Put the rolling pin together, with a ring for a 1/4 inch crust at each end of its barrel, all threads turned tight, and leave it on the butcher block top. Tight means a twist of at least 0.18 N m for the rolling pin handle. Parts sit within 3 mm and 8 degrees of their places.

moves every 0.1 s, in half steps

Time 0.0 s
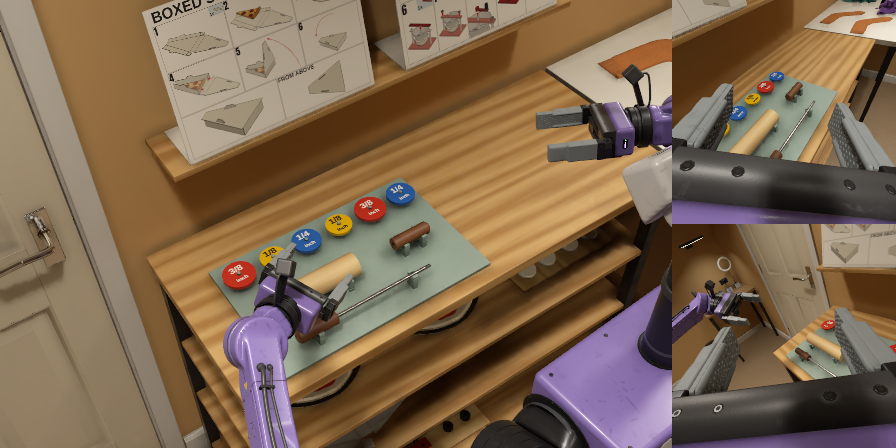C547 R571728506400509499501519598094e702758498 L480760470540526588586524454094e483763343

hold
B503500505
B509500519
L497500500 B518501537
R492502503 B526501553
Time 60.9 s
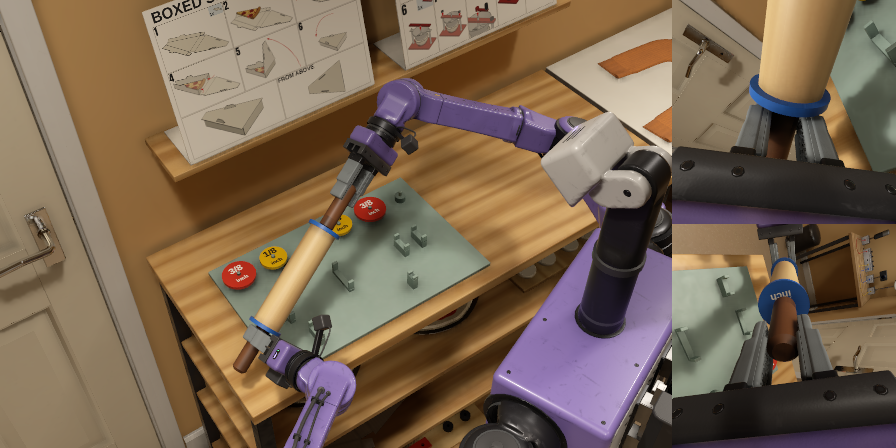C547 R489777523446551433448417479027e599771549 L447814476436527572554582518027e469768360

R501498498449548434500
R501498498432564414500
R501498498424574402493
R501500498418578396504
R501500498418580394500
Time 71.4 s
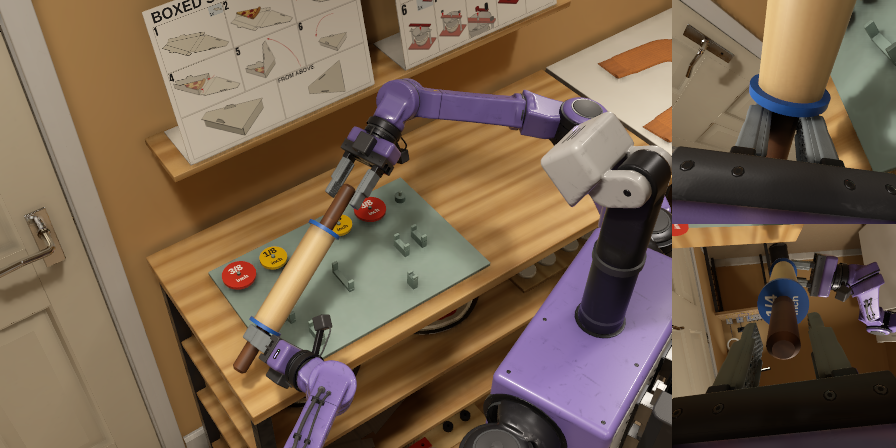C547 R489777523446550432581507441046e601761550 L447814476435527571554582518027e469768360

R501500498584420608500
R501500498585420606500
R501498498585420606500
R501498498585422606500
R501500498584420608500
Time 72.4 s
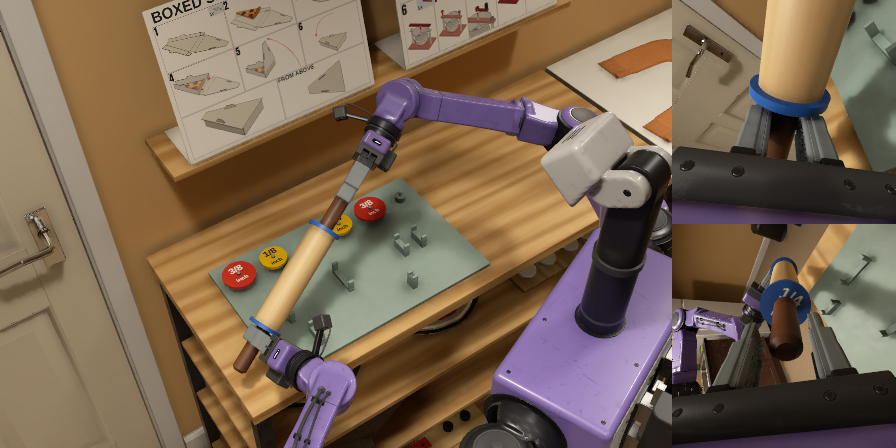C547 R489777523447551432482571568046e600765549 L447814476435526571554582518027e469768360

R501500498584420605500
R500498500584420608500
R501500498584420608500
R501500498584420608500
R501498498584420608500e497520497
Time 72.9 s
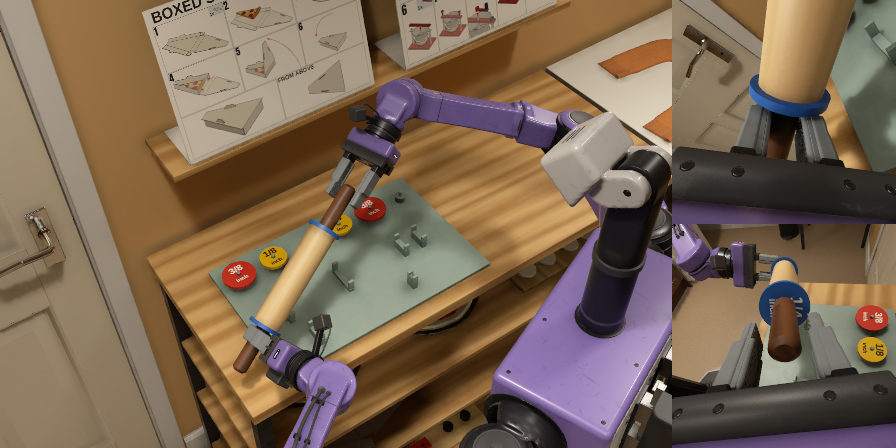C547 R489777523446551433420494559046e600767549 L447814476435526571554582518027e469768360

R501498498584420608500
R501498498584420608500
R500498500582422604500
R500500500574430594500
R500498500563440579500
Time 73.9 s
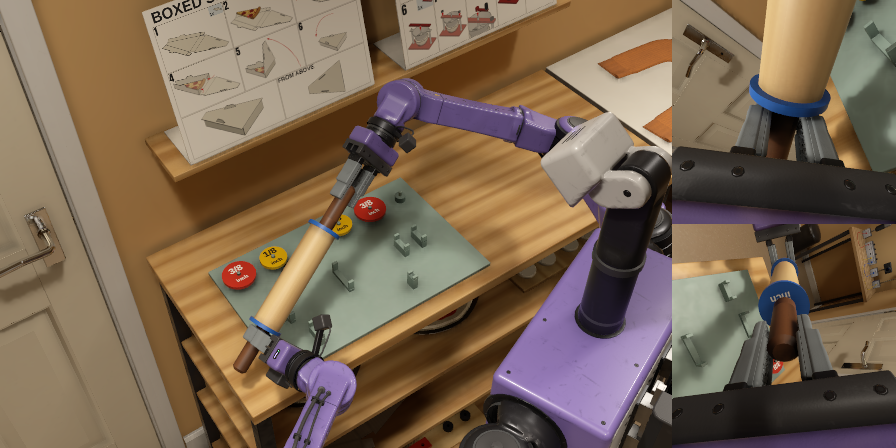C547 R489777523446551433441420487027e599771549 L447814476435526572554582518027e469768360

R501498498433564415500
R500500500424574402493
R500500500419578398504
R500500500418580394500
R503500500418580394500
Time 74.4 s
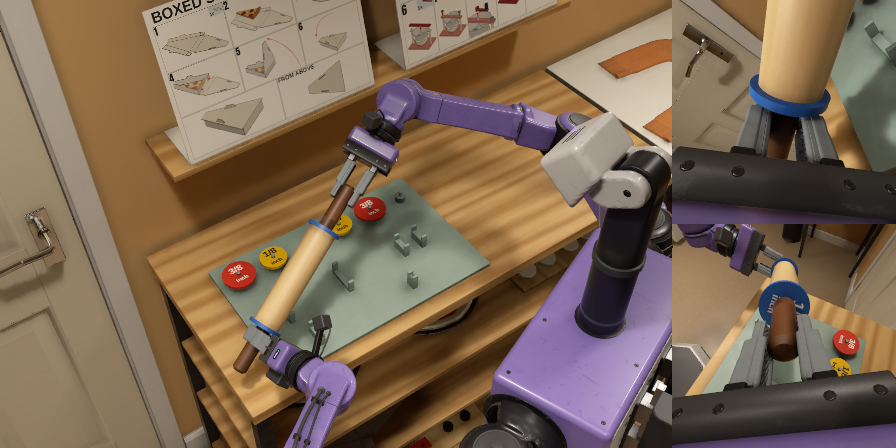C547 R489777523446551433417480552027e599769549 L447814476435527572554582518027e469768360

R503498500416580392500
R503498500416580392500
R501498498416580392500
R501498498416580392500
R501500498416580392500
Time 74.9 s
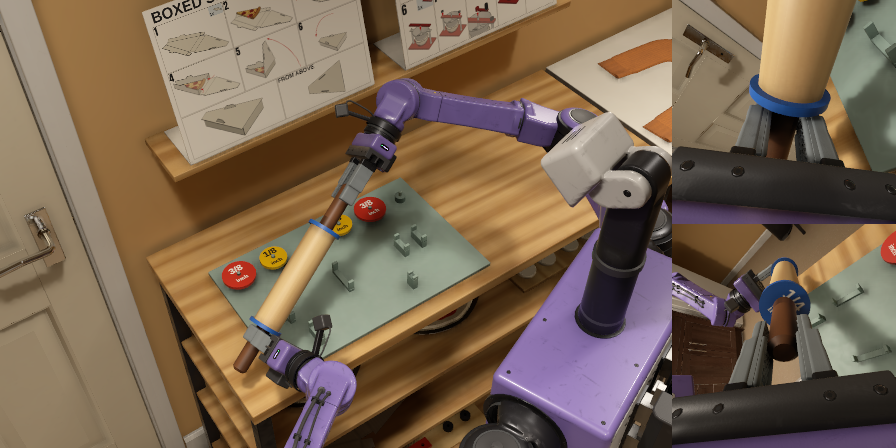C547 R489777523446550432469563571027e600766549 L447814476436526572554582518027e469768360

R503500500416580392500e502492501
R503498500418580394500
R503498500418580394500
R500498500416578392500
R500498500416578392500
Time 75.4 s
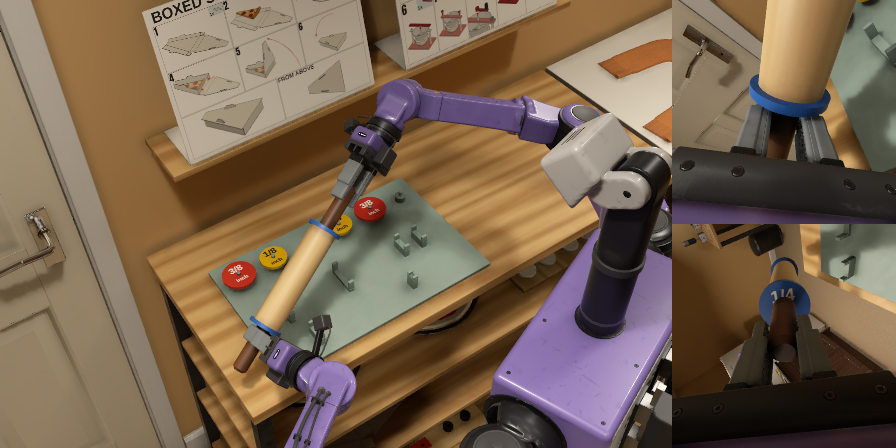C547 R489777523446550432545585527027e600764549 L447814476436526572554582518027e469768360

R500500500416580392500
R503498500416580392500
R503498500416580392500
R503498500416578392500
R503498500416578392500e499490502
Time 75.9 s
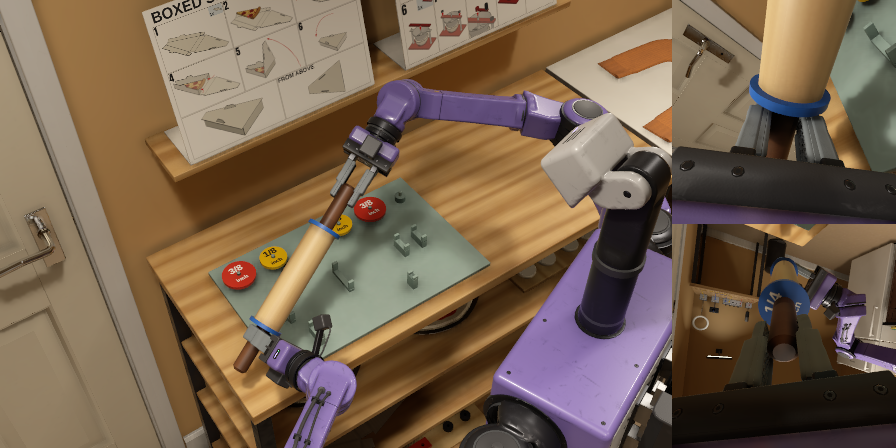C547 R489777523446550432583521448027e601761550 L447814476436526572554582518027e469768360

R503500500416578392500
R503500500416578392500
R503500500418578394500
R503498500425570403500
R500498500435562417500
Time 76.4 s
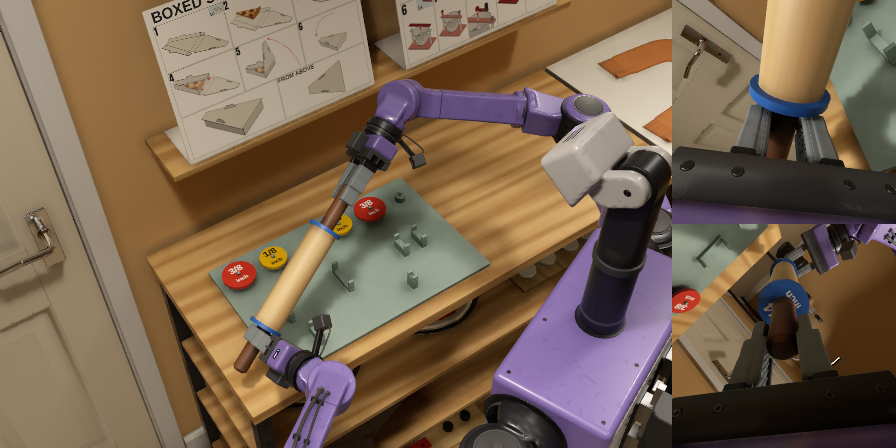C547 R489777523446550433535441427027e601759550 L447814476436527572555582517027e469767360

R500498500455542442500
R500498500474526466500
hold
R503498500
hold
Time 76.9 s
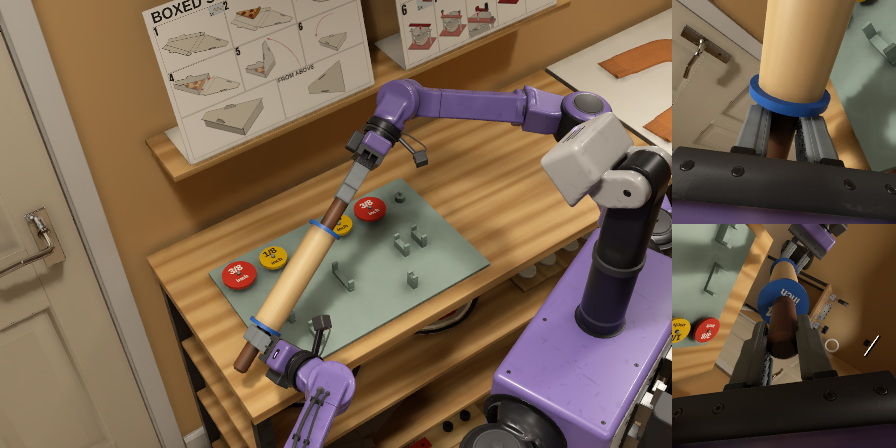C547 R489777523446550433513426434027e601757549 L447814476436527572555582517027e469767360

L500496500503496503500
hold
hold
hold
R501500498511488515519
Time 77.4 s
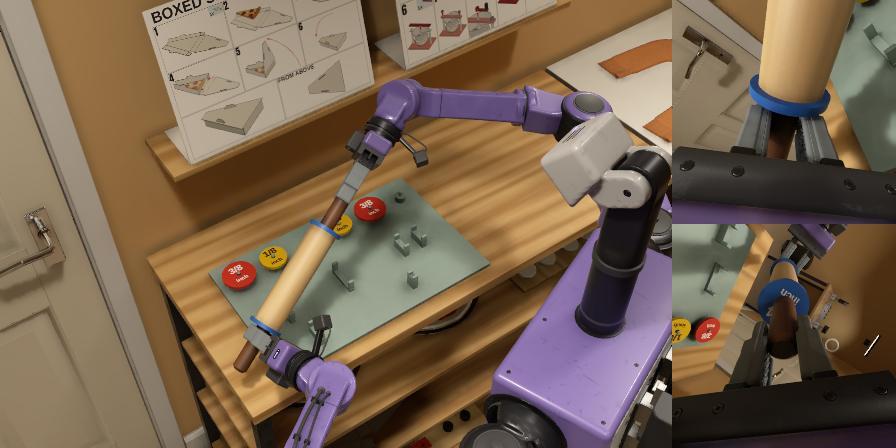C547 R489777523446550433513426434029e602757550 L447814476436526572554582518027e469768360

R501500498526474534500
R501500498548454561500 L503498500501498498500
R501500498563442579500
R501498498564440582500
R501498498556448570500
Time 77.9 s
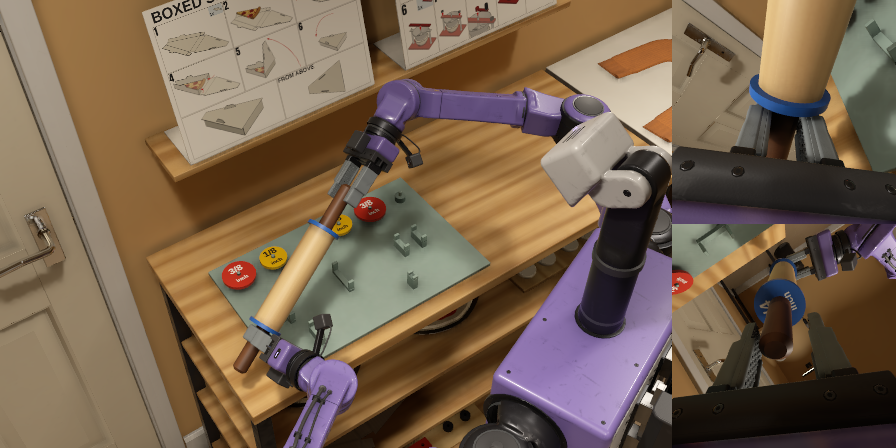C547 R489777523446550433554459426046e601759550 L447814476434527571553583518027e469768361

R500498500537464549500
R500498500520480526475
R500500500497502497500
R501500498477524469500
R501500498453546441500
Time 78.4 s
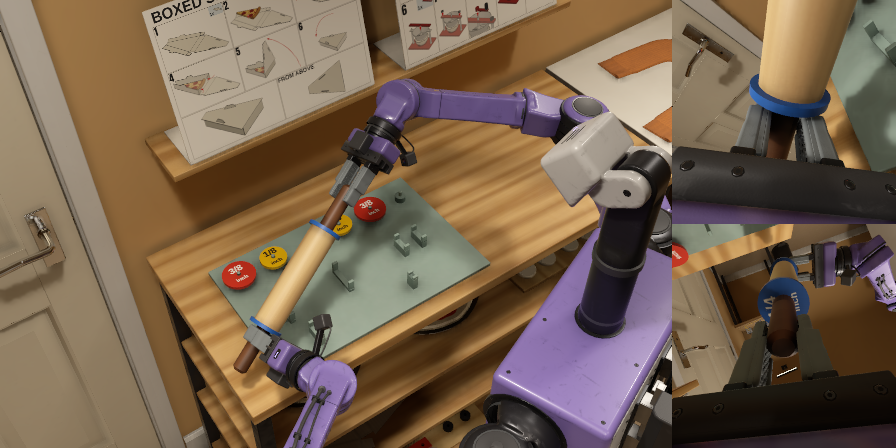C547 R489777523446550433564473428027e601760550 L447815476435527571554582518027e469768361

R503498497438560419500
R501498498435562417493
R501500498441554427500
R500500500461538450500
R501500498477522472500
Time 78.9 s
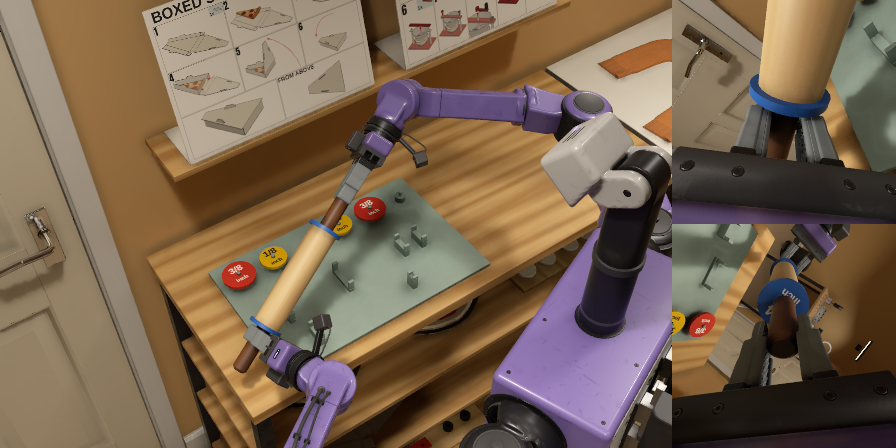C547 R489777523446551433517428433028e602757549 L447814476436527572554582518027e469768360

hold
hold
hold
hold
R503498500498502499540
R502498501502500501540
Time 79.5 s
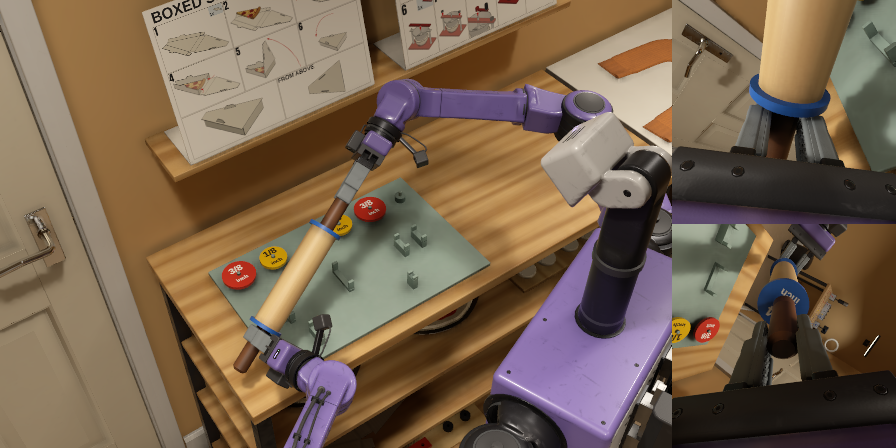C547 R489777523446550433513426434027e602757549 L447814476436527572554582518027e469768360

R502498501515486519534e500508500
R502498501533468542500
R503498500554448569500 L501496498504500498500
R501498498568436586500
R501500498578426600500
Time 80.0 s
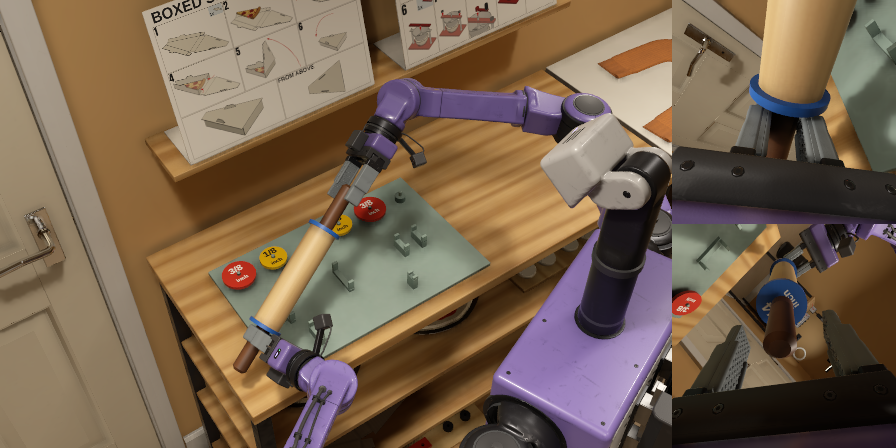C547 R489777523446550433546450426072e602759550 L447814476434526571553583518027e469768361

R501498498582424604500
R500500500584422605500
R501498498585420606500
R501500498585420606500
R501500498584420608500
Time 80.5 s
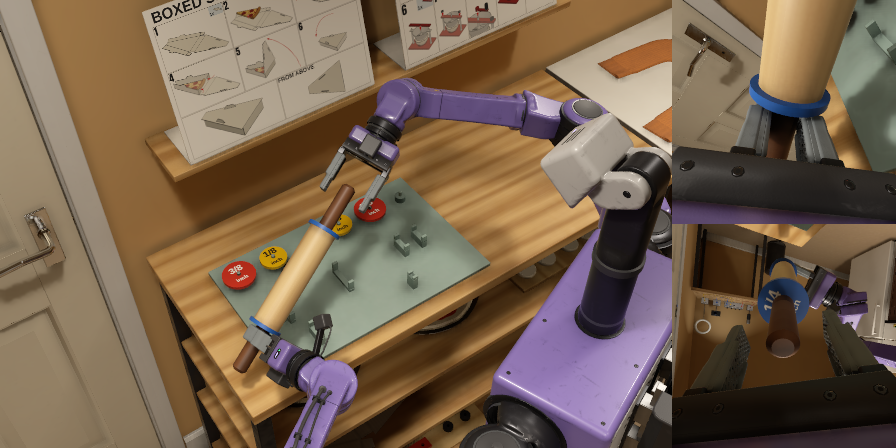C547 R489777523446551432584535459072e601761550 L447814476434526571553583519027e469768361

R501498498584420608500
R503500500582420606500
R502498501584420608500
R502500501585420606500
R500500500584422608500e496518499
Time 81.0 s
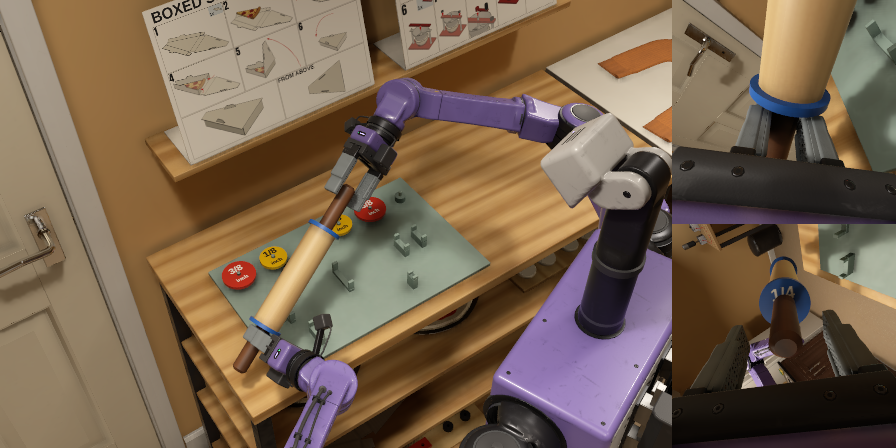C547 R489777523447550432540586532072e600764549 L447814476434526571553583519027e469768361

R501500498584422605500
R501500498576428595500
R501496498567438582500
R496494499548454555500
R490488499533470529500
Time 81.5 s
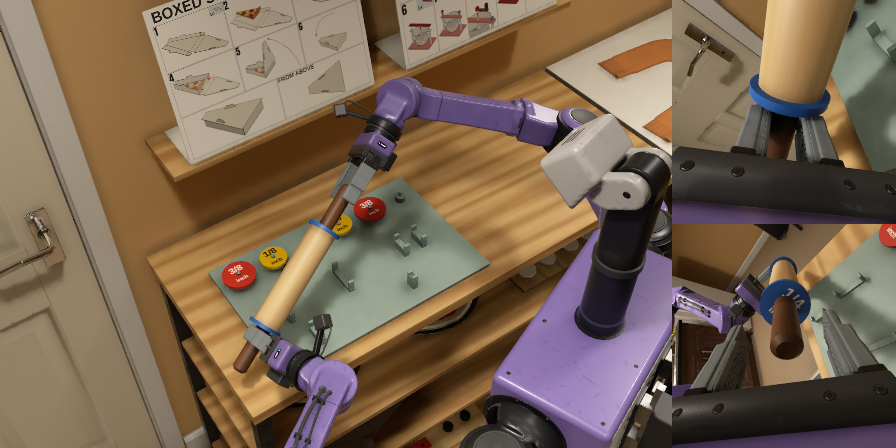C547 R489777523447552433468561572072e599766549 L447814476434526571553583519027e469768361

R477476499529476507500
R467468498531478495500
R460462494535478488500
R460462489539476486500
R463470476540476485500
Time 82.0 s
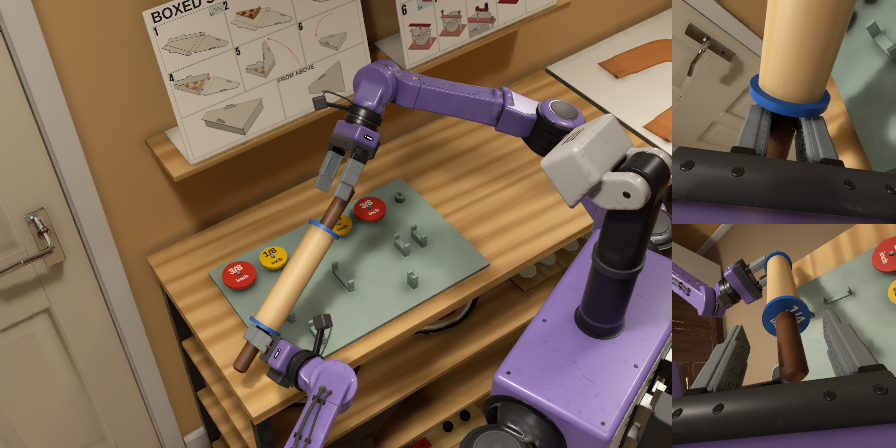C547 R483772523458565437455546577072e586757545 L447814476434526571553583519027e469768361

R466482460543476484500
R471496442543476484500
R473506431543476484500
R475512425543476484500
R476518424543474484500
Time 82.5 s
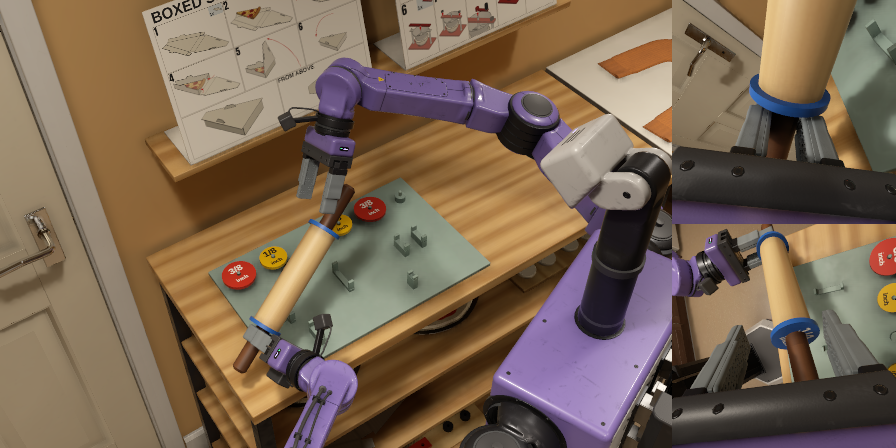C547 R477771513475585452446529579072e571745535 L447814476434526571553583519027e469768361

R477526429543474484500
R474536435540474485500
R472546444540474485500
R470556450542474486500
R469560454543474484500
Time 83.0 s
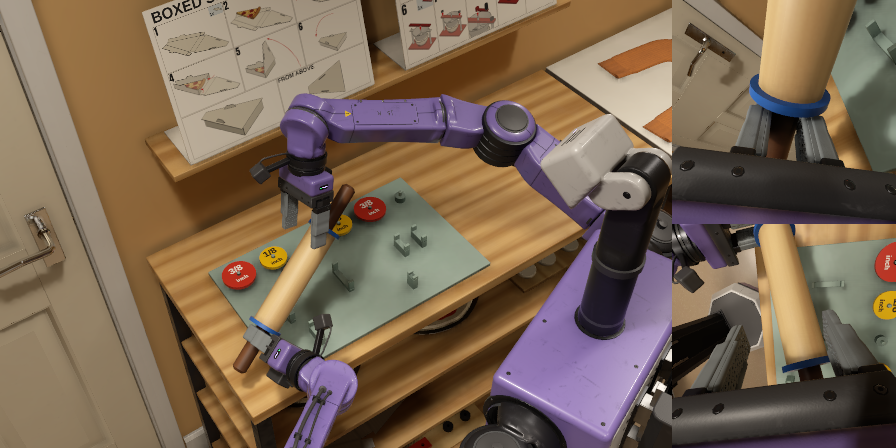C547 R471778500492596475435514575072e558739521 L447814476434526571553583519027e469768361

R469564457542476486500
R473564464539476486500
R480568474535478488500
R491572489529482491500
R500572500524486491500
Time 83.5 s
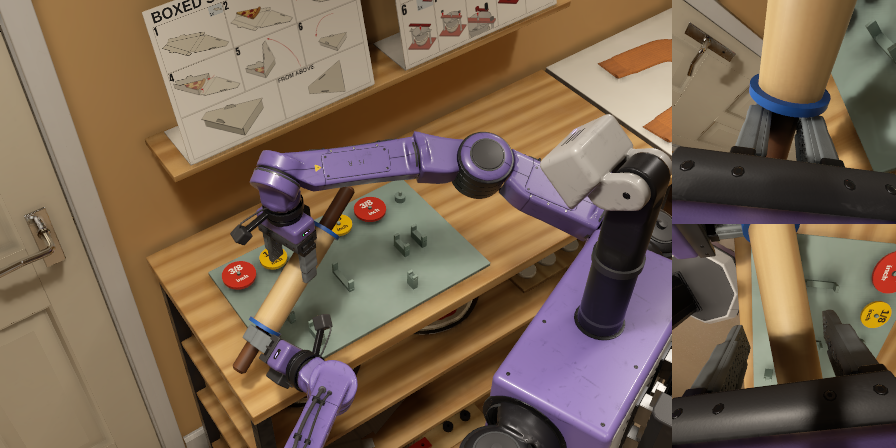C547 R466791494503600499425503566072e548742504 L447814476434526571553583519027e469768361

R508560507518490495500
R508544507
R506528505507496498500
R503516503503498500460
R502506501503500500460
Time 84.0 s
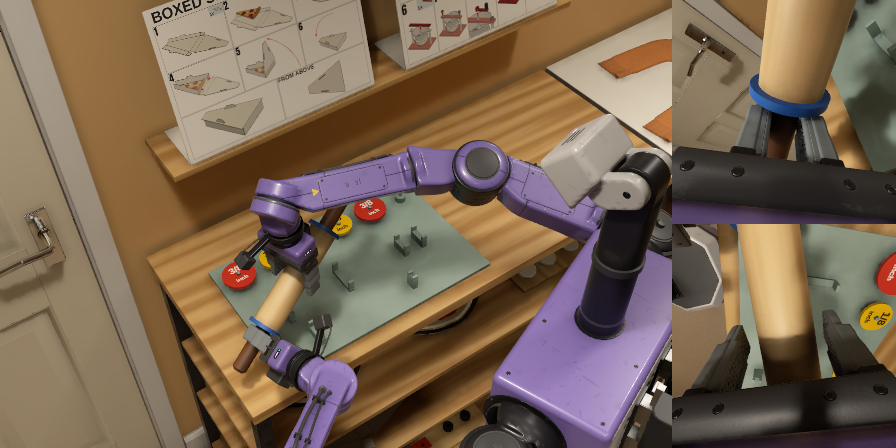C547 R467800495506600507422500562067e547745504 L447814476434526571553583519027e469768361

R500500500500500500460
R501498498500500500490
R501498498500500500490
R503498500500500500490
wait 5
L501498498501502498527
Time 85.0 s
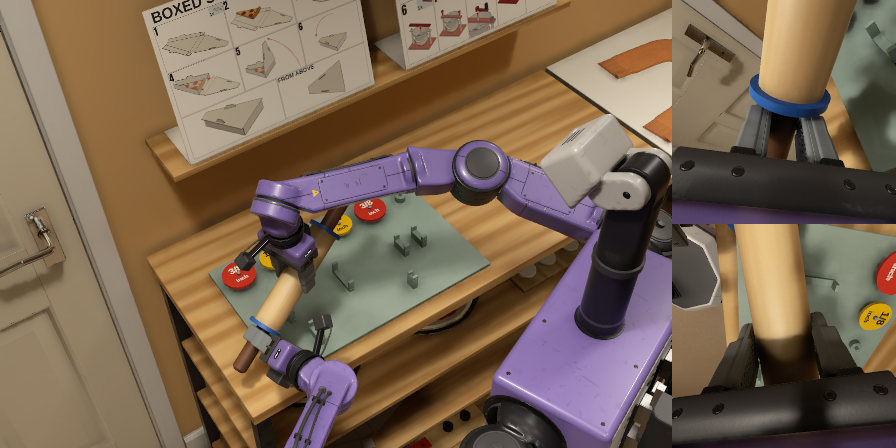C547 R467800495506600508422500562051e547745504 L447814476435526571553583518027e469768360

R503498500 L503498497
R511492509 L507496492
R520478523 L515496486
R539464547499502502500 L525490474
R558454567499504502500 L536486465
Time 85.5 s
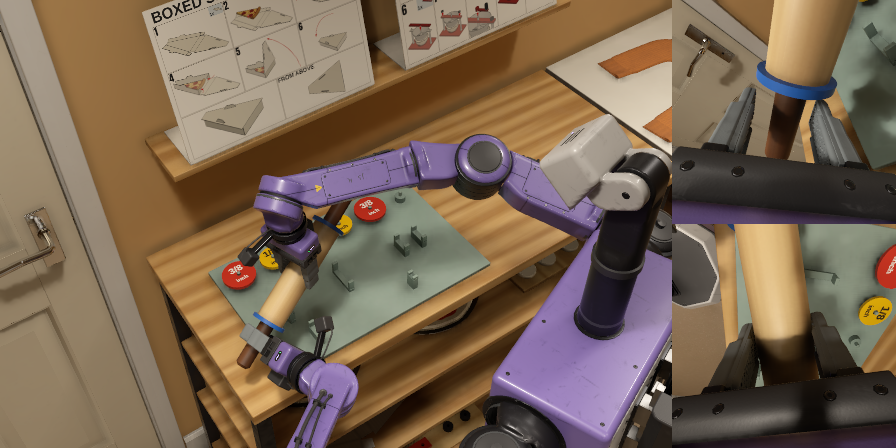C547 R469798498506600508422500562051e549743508 L449813474436526572554582518054e469768358

R574456583498512506500 L542484457
R581468589498522509500 L544484456
R586490591497534513500 L537484461
R587508592495542514500 L529488470
R588520590494548516500 L517492480
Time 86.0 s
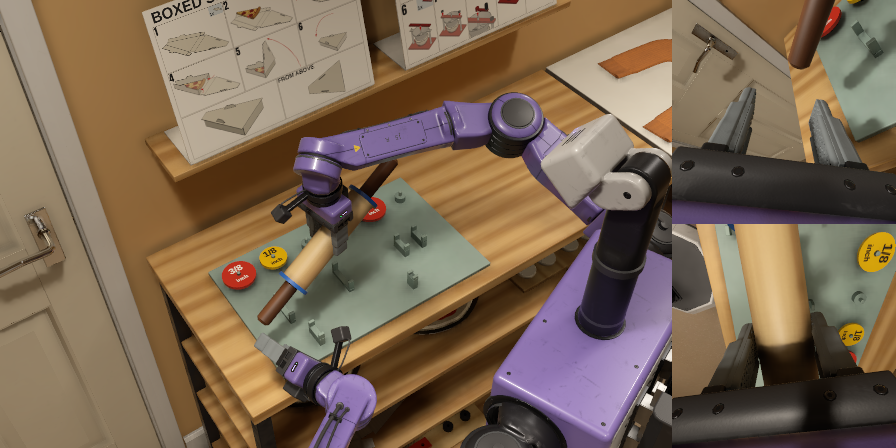C547 R484794515501600506432496574051e566738528 L456811467436526572554582518054e472767351

R588524590494548516500e614530594
R588526590494550516500e616534583
R588528590494550516500
R588528590496550517500
R588528590496550517500
